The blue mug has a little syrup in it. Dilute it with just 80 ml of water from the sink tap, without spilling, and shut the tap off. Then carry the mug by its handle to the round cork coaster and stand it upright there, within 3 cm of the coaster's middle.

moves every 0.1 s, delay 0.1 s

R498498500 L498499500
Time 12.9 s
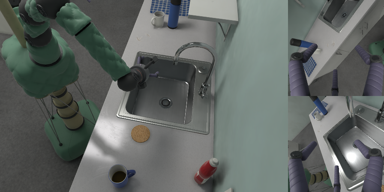C554 R505683423530556577593502463102e429590407 L431668558566568466441518421102e325572559

R497499496499497499500
R496501489497491499500
R495503482495485498500
R494504476493480497497
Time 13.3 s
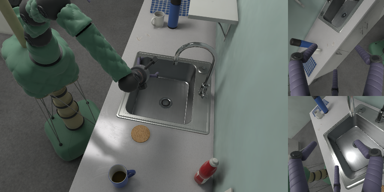C554 R504683421526557578595500468102e430591407 L431668558566568466441518421102e325572559

R493505474492478497500 L499498500
R492505473492477497500
R492505473492477497500
R493505473492477496500
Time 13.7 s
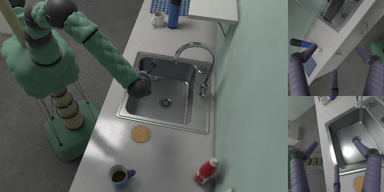C554 R503685412509563577600495492099e434596403 L431668558565568466441518421102e325572559

R493505473493477496500
R493506473493477496497
R493506473493477496500
R493506472492477496496
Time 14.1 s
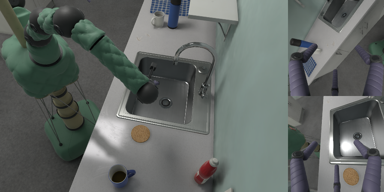C554 R501688403492570571598491520099e439603401 L431668558566568466441518421102e325572559

R493506472493477495500
R493506472493477495500
R493507473494477495500
R493507473494477495500
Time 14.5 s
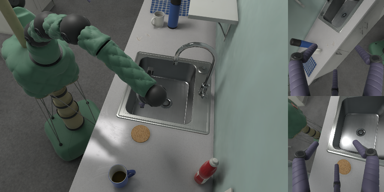C554 R499690393478576561588489546095e443609399 L431668558566568466441518421102e325572559

R494507473494477494500
R494507472495477494497
R494507472495476494500
R493508472496476495496
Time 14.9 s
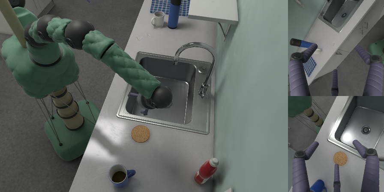C554 R497693384468581549572487568095e446614399 L431668558566568466441518421102e325572559

R493509472497476495500
R494509471498476495496
R494509471498476496500
R494509471499476496500
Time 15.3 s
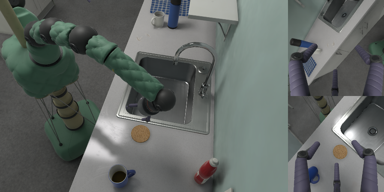C554 R496697374461585537549485586090e448618398 L431668558565568466441518421102e325572559

R494509472499476497500
R494509472500476497500
R493510472501476498500
R494510471502476499497
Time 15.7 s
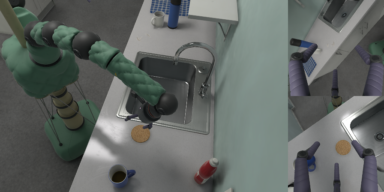C554 R494700365456586525523484596090e450624396 L431668558565568466441518421102e325572559

R494511471502475500500
R494511472502475500495
R494511472502475500500
R494511472502476501500
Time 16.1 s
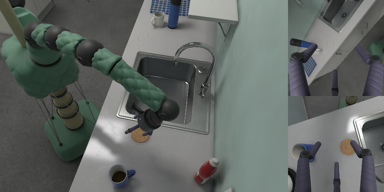C554 R492705355451586514495481598085e452631395 L431668558565568466441518421102e325572559

R494511471502476501500
R494512471502476502500
R494512471501476502500
R494512472501476502497
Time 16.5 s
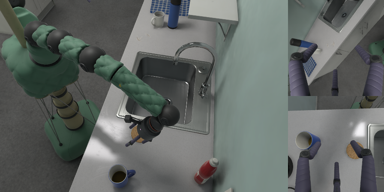C554 R491709345447585502468478592085e453638394 L431668558565568466441518421102e325572559

R494512472501476502500
R495512472502475502496
R495513472502475503500
R495513472502476503500
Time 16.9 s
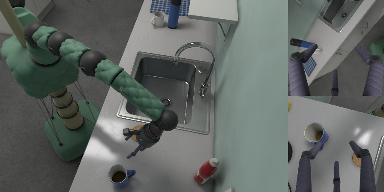C554 R490714335446583488444475579081e453642393 L431668558566568466441518421102e325572559

R495511474501478503500
R495510477501481502500
R496506484501486501500
hold
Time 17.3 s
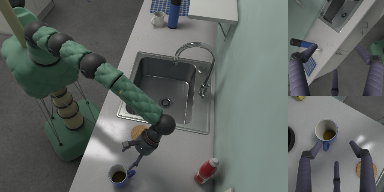C554 R488718327448582477427471562081e452645392 L431668558565568466441518421102e325572559

R498499497500497500500
hold
hold
hold
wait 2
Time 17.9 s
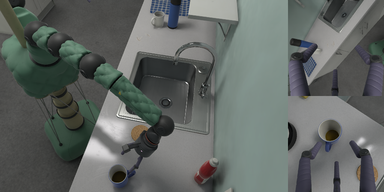C554 R488719325449582475425471559081e452644391 L431668558565568466441518421102e325572559

R497497501
R496496502
hold
R497497501
hold
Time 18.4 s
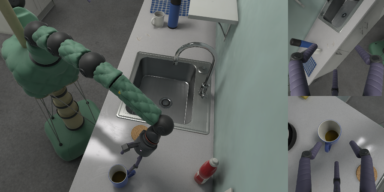C554 R488718326449582475425471559081e452643391 L431668558565568466441518421102e325572559

hold
hold
R499507500500499500506
R499516499
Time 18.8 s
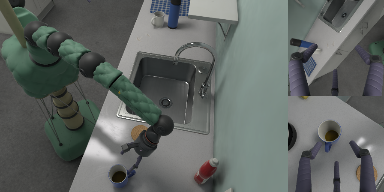C554 R488718325449582475425471559081e452643391 L431668558565568466441518421102e325572559

R500528498500498500500
R500533496500497500500
R498534496
R495531495
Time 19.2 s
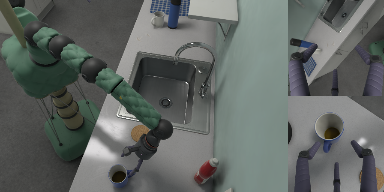C554 R488728325449582474423470557087e452650391 L431668558565568466441518421102e325572559

R493524495499499499500
R491517496
R493509497
R495503499
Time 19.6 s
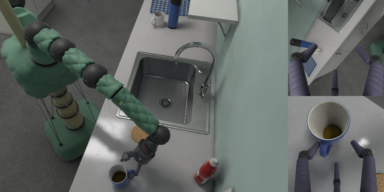C554 R487737323450582473423471556087e452658391 L431668558565568466441518421102e325572559

hold
R498499501500500500460
R498498500500500500460
R498498500500500500460
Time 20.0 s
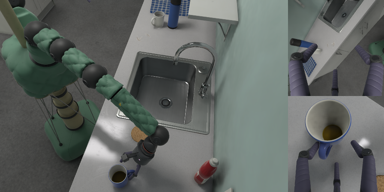C554 R486737323450582472423471556087e452658390 L431668558565568466441518421102e325572559

R498498500500500500460
R498498501500500500460
R497499502500500500460
R497498501500500500460
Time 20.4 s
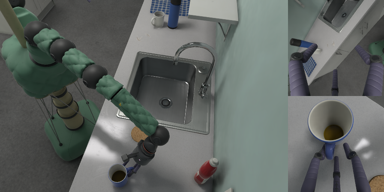C554 R486737323449582472423471556047e452659390 L431668558565568466441518421102e325572559

R498498501500500500460
R498498501500500500466
hold
hold
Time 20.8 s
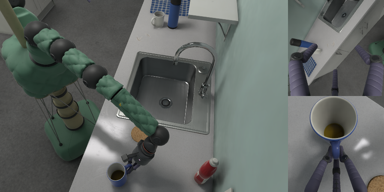C554 R486738323449582473423471556016e452658390 L431668558565568466441518421102e325572559

hold
R498496500500500500500
hold
R498490501
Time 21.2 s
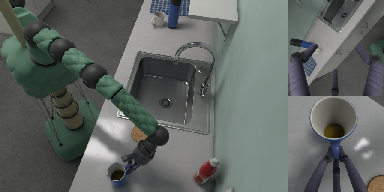C554 R486738323450582473422471556016e452658390 L431668558565568466441518421102e325572559

R498484501
R498476501
R497473501
R498474501
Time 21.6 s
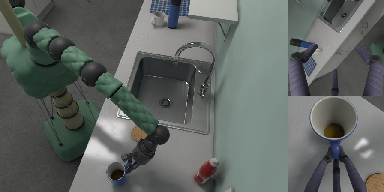C554 R486733322450582473422471556016e452654390 L431668558565568466441518421102e325572559

R498478501
R498486501
hold
R498496501
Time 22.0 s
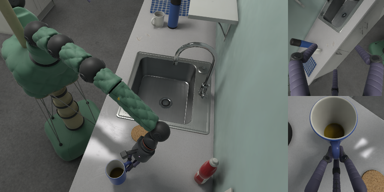C554 R486727323450582473422471556016e451648390 L431668558565568466441518421102e325572559

R498497501499500501500
hold
hold
hold
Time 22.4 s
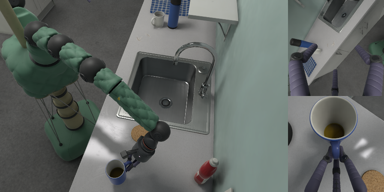C554 R486727323450582473423471556016e451648390 L431668558565568466441518421102e325572559

R499497510500497500500
R500496521500493500500
R501495537500488501500
R501494550499484501500
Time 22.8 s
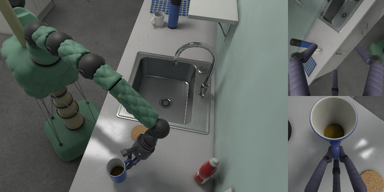C554 R487728326451582470420471553016e451644391 L431668558565568466441518421102e325572559

R501494560500481501500
R501494565500479500500
R501494568500478500500
R500495568500477501500
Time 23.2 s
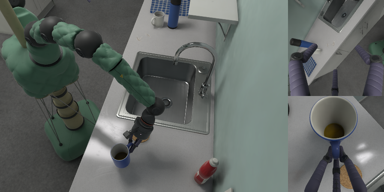C554 R488726346459582460410471533016e451625400 L431668558565568466441518421102e325572559

R500495568500477501500
R500495567501477501500
R499494566500477501500
R499494566500477501500
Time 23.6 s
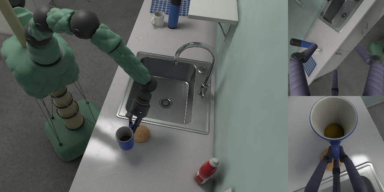C554 R489726368471582450405471508016e449612410 L431668558565568466441518421102e325572559

R499495565500477500500
R499496563500477500500
R501497561500477500500
R502499560500477501500
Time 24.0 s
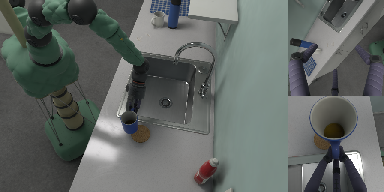C554 R489725390486582444406471482016e447604420 L431668558565568466441518421102e325572559

R506501558500477500500
R508503557500477500500
R512505555500477500500
R515507553500477500500
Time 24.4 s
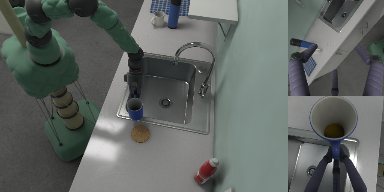C554 R491726409501582442415471457016e446602428 L431668558565568466441518421102e325572559

R519511551500477500500
R523513549500477500500
R527517547500477500500
R531519545500477500500
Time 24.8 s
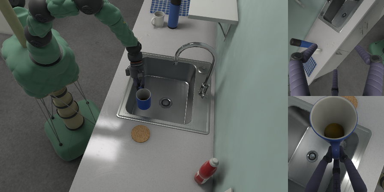C554 R498730426516582445429470436016e449604436 L431668558565568466441518421102e325572559

R535524543500477499500
R538528543500477499500
R539533541500479499500
R539538539500481499500
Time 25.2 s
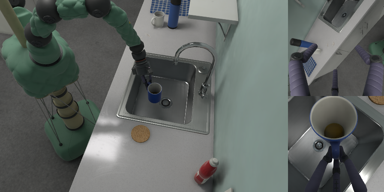C554 R511740441529582451449471419016e455612443 L431668558566568466441518421102e325572559

R538543535500484499500
R536547532500486499500
R535549528500489499500
R533550525500491498500
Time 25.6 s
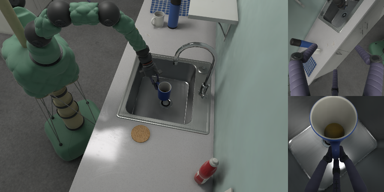C554 R524755453537583458465471411016e463627451 L431668558566568467441518421102e325572559

R525549519500493498500
R517545513
R508536506499497499500
R504526502
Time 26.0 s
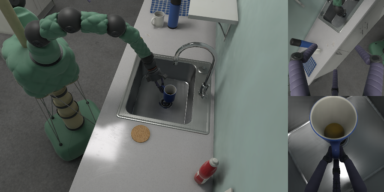C554 R532772459541583461472471409016e467646456 L431668558565568466441518421102e325572559

R500515500
hold
hold
hold
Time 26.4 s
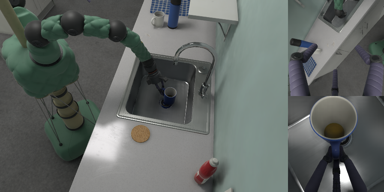C554 R533778460541582461473470408016e468654457 L431668558565568466441518421102e325572559

R499496500500500498500
hold
R499498499
R498500497
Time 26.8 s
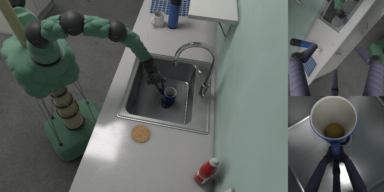C554 R533778460542582461473471408016e468654457 L431668558565568466441518421102e325572559

R497502496
R497502496
R498502496
R498503497
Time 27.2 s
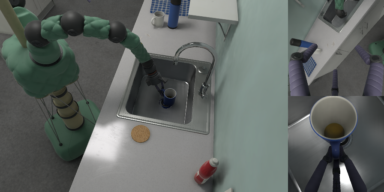C554 R533779458542582462472471408016e468655457 L431668558565568466441518421102e325572559

R499503498
R499503499
R498504500
R498497500
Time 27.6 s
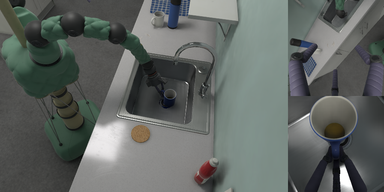C554 R533781457543582461472471409016e468656456 L431668558566568466441518421102e325572559

hold
R498496500
hold
hold
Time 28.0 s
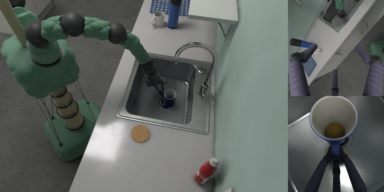C554 R533781457542582461473471408016e468656456 L431668558565568466441518421102e325572559

hold
R499498500500500500533
hold
hold
hold
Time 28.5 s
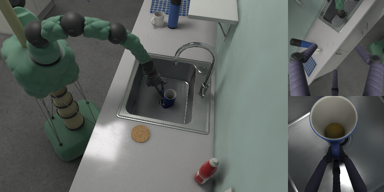C554 R533781457542582461473471408017e468656456 L431668558566568466441518421102e325572559

R498498500
hold
hold
hold
hold
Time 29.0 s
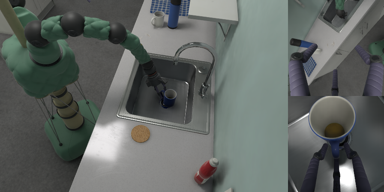C554 R533781457542582461473471408049e468656456 L431668558565568466441518421102e325572559

hold
R499498500
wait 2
R497487502
R495476503
R493460502501502499500
R493451496503503499497
R498448481506506499500
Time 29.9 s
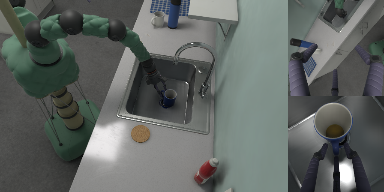C554 R532775458542582462472471408049e467650456 L431668558565568466441518421102e325572559

R504450465508509498496
R509454453510511498500
R512456448511512498497
R512456448511512498500
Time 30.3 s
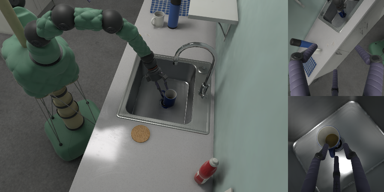C554 R533759449541584465464479409045e465634448 L431668558565568466441518421102e325572559

R512456449511512498497
R512455450512511497500
R514454452512511496496
R517452455512511495500
